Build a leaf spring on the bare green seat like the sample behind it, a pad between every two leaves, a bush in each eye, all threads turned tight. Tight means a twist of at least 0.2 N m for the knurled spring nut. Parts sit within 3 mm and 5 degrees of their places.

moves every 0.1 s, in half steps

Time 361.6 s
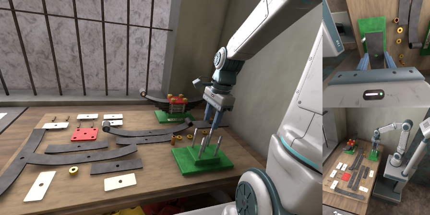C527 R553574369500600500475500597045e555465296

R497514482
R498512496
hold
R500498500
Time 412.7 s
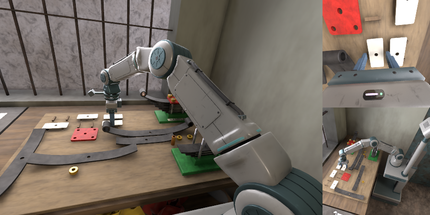C527 R450611416500600500475500597056e507519358

R500512500
R500506500
R500502500
R500500500500500500485
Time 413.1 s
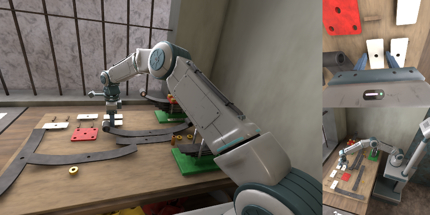C527 R450612416500600500475500597056e507520358

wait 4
R500500500500500500496
hold
hold
R502478500
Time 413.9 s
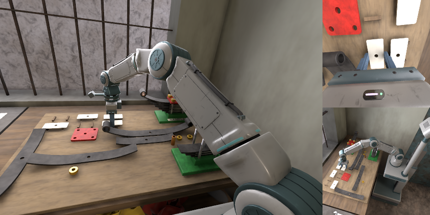C527 R450612416500600500475500597044e507520358

R504454498
R517424491
R533410485
R558412475
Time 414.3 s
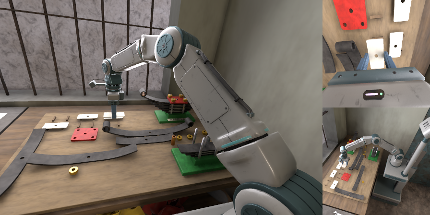C527 R454597414500600500475500597044e511511355

R581428464
R596450458
R602466454
R606476452
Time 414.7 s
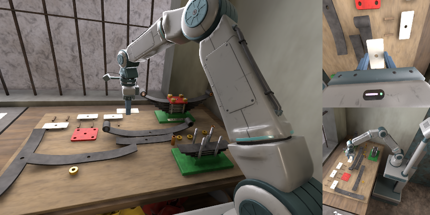C527 R473587405500600500475500597044e524493346

R608478453
R608478453
R606480452
R606480452
